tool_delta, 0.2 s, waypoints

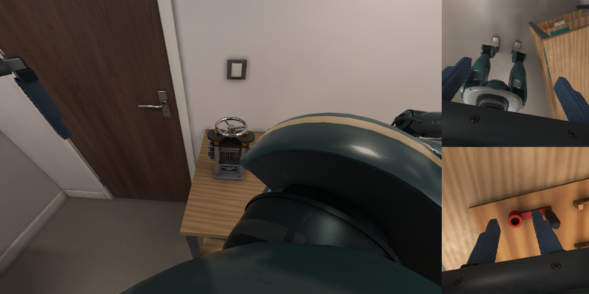R 534 463 395, -1 100 0, -5 0 100, 43. L -242 125 130, 0 100 0, 58 0 81, 110. Base. Head -54 41. Camera 570, 0 66 75, 100 0 0

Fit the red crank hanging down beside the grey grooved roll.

R470493500500499499500 L500500500 B500500500
